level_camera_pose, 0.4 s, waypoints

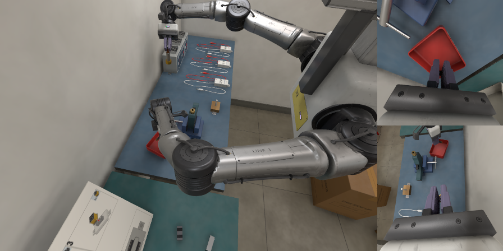R -89 424 831, -3 67 -74, -100 0 4, 7. L -88 647 463, 0 100 0, 26 0 -96, 9. Base. Camera 735, 3 78 62, 100 -3 0
R478606458497567426400500504007 L478662366500600500526500404009 B500500500

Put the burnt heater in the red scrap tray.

R478606457497567426400500504000 L478668366500600500526500404000
